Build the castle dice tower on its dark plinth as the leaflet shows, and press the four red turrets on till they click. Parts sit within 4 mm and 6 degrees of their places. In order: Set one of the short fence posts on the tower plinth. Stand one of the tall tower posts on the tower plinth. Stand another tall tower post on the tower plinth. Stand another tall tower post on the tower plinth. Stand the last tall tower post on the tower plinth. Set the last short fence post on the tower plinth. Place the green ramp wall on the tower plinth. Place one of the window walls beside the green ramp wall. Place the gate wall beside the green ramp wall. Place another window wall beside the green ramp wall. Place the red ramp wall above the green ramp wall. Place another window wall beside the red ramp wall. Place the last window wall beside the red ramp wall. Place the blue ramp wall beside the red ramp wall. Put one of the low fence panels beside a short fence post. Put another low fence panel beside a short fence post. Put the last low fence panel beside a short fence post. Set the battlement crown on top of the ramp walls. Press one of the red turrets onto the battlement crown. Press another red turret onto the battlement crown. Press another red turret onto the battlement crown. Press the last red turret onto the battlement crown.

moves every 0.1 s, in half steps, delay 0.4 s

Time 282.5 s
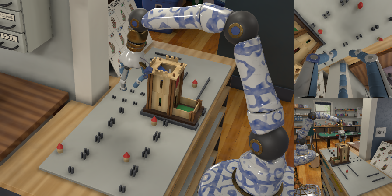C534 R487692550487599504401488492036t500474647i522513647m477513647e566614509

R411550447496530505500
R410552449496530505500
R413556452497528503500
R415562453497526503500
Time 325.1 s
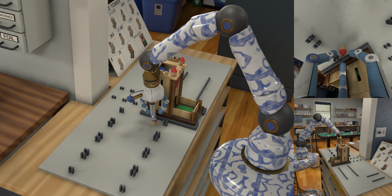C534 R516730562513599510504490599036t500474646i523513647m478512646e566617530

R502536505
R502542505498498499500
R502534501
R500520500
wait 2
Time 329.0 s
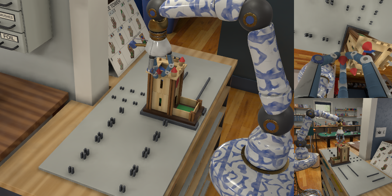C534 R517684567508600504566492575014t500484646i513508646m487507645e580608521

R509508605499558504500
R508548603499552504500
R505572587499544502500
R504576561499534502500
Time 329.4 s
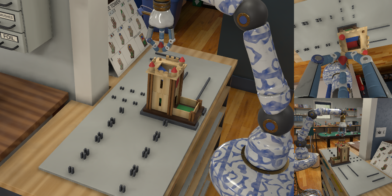C534 R518665580505600500593495538014t500484646i513508646m487507645e578610525

R504566537499522502500
R502538518501512503500
R501512504502504501500
R500500500t500519489i477483482m521486485
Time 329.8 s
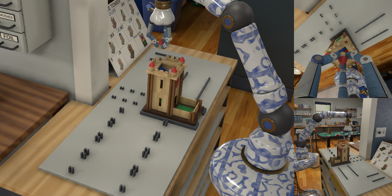C534 R519676599503600497600497503014t500484646i513508646m487507645e572617538

Rt500517491i479484485m518488488
hold
Ri479485485
hold
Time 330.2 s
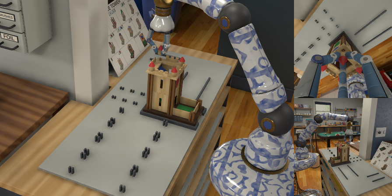C534 R520682602502600497600498495014t500484646i513508646m487507645e570620541

hold
R502506501
R504514499
R504518501499500497500
R502518501
R500512500500500500500
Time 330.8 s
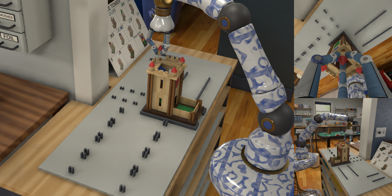C534 R520682602502600497600498495015t500483646i513507646m487507645e570620541

hold
hold
hold
hold
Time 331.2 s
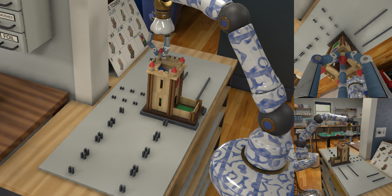C534 R520686603503600497600497495015t500483646i513507646m487507645e570620541

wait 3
R498502499
R498506499t500519490i480485485m518488488
R500508500
R500508500
R500508500
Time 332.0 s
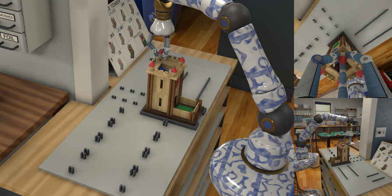C534 R520686602503600497600497495015t500484646i513507646m487507645e570620541

R500508500
hold
hold
hold
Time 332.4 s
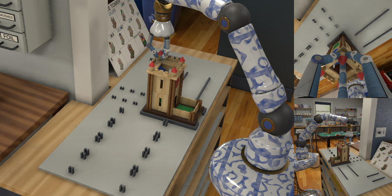C534 R520688602503600497600497495015t500484646i513507646m487507645e570620541

R500504500
R500510500
R500512500
R500512500t501520488i479484484m519486487
Rt501523487i476482482m521485485
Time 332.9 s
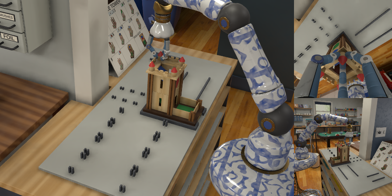C534 R520689602503600497600497495015t500484646i513507646m487507645e570620541

Rt501525485i473481479m524484483
Rt501526484i473481478m525484481
R500508500t501526484
Rt501526484
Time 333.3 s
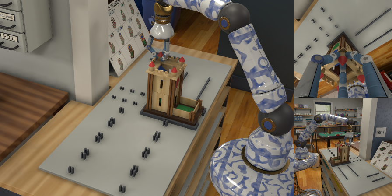C534 R520690602502600497600498495014t500483646i513507645m487506645e570620541

R500502500
R500498500
R500494500
R500492500t501520488i480483485m519487487
Rt501518490i482484487m517488489
Rt501520489i481484486m518487488
Rt501523487i478482483m521486485
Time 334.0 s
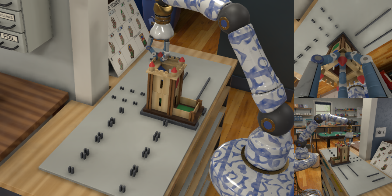C534 R520690603502600497600497495014t500484645i512507645m487506645e570620541

Rt501526484i475481480m524485482
Rt500521488i479485485m520487486
R500502500t500507497i493494496m507495496
R500504500t500499500i501500500m499500500
Rt500499500i501500500m499501500
R503502499t500498500i501501500m498501500
Rt500498500i501501500m498501500
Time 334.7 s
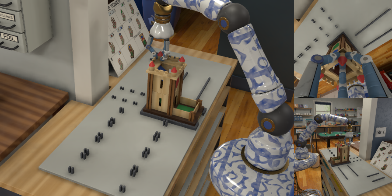C534 R520690603503600497600497495014t500484646i512507645m487506645e570620541

R500500500t500495500i505503500m495503500
Rt500494500i506503500
Rt500497500m496503500
R500496500t500498501i504502501m497503501
